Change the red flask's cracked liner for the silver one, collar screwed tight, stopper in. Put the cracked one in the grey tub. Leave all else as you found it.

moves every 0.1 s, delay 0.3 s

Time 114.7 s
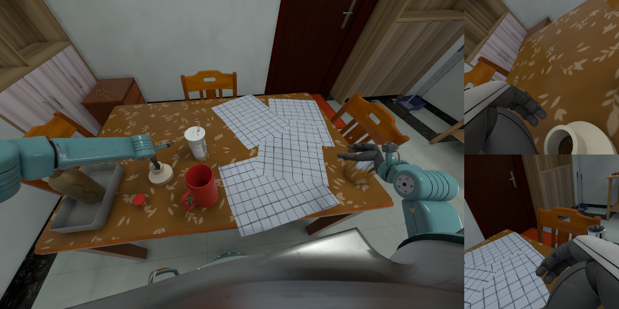C552 R607606334456564563585506553051t515514625i521580625m504580625e598600223 L413642349500600500574500433063t515493625i521414626m504414625e401551280 E487552

R553491499493508495500
R553492499494508495500
R552494500494508495500
R549498503493509495500
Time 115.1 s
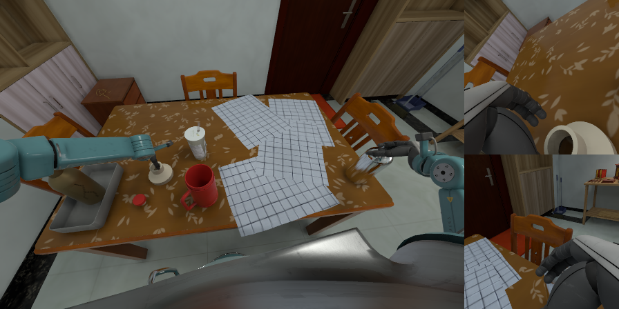C552 R631602334468573561591505542052t515513625i521580625m504580625e608594228 L413642349500600500574500433063t515493625i521414626m504414625e401551280 E487552

R544502507493509495500e514489520
R530506510495508495500
R514509510497507496500
R504507507
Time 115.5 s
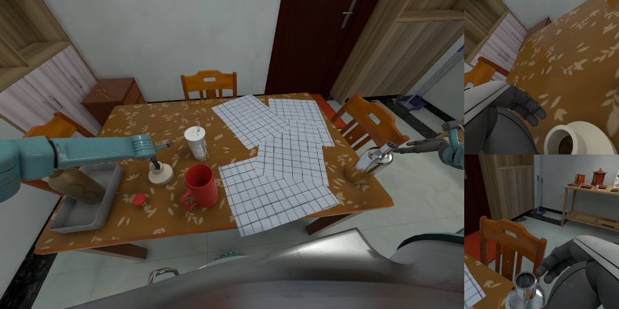C552 R652601335480580557595503530052t515513625i521580625m504580625e616588234 L413642349500600500574500433063t515493625i521414626m504414625e401551280 E487552

hold
hold
hold
R499506505
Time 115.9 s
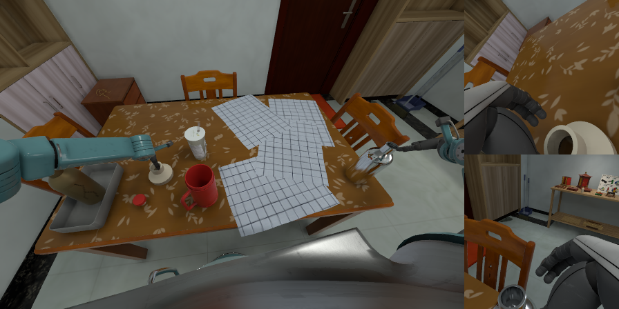C552 R656604338486582556597500524052t515513625i521580625m504580625e616587238 L413642349500600500574500433063t515493625i521414626m504414625e401551280 E487552

R497512511
R496517515
R496518516t500503500i500497500m500498500
R496517515t500505500i500495500m500495500
R497513512i500495500
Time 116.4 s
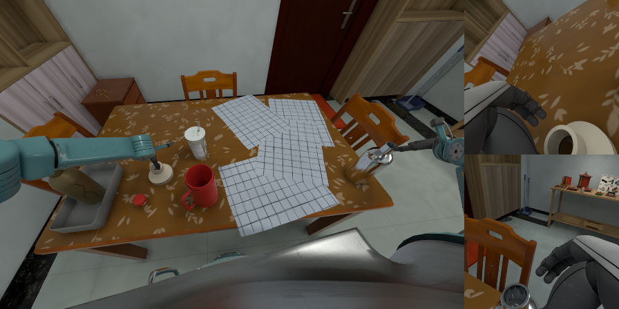C552 R655607341486582555597500524052t515513625i521580625m504580625e616588241 L413642349500600500574500433063t515493625i521414626m504414625e401551280 E487552

R498508507t500505500i500495500m500495500
Rt500504500i500495500m500495500
Rt500504500i500495500
Rt500504500i500495500m500496500
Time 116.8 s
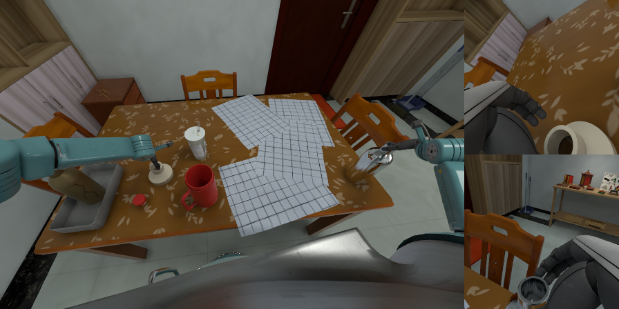C552 R654614346486582556597500524043t515518625i521576625m504576625e615589244 L413642349500600500574500433063t515493625i521414626m504414625e401551280 E487552

Rt500499500i500495500m500495500
Rt500505499i500497499m500499500
Rt501515497i500493498m500497499
R500494500499499500500t502525494i500488497m500495498
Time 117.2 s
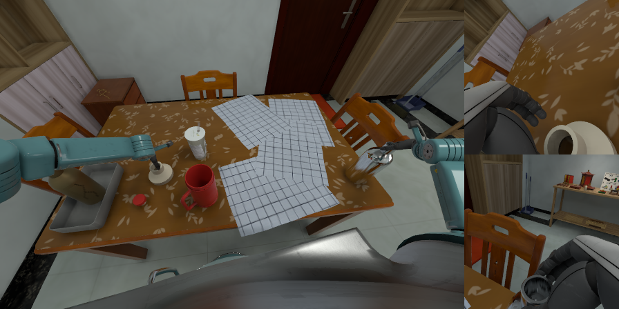C552 R654614346486582556597500524036t515520625i521570626m504571625e615589244 L413642349500600500574500433063t515493625i521414626m504414625e401551280 E487552

R499484500499498500500t502525493i499486496m500493497
R491473501500494500500t503524493i499484496m501491497
R476466501501490500500t503523494e506493497
R462466502501487500500
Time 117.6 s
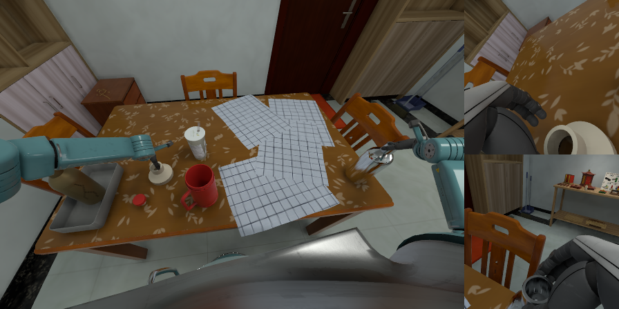C552 R653612346485583555597500526033t514523624i521570625m504572625e616588244 L413642348500600500574500433063t515493625i521414626m504414625e401551280 E487552

R453472503500486500500
R448478503500486500500
R446481503500487500500
R445484503500487501500e501499506
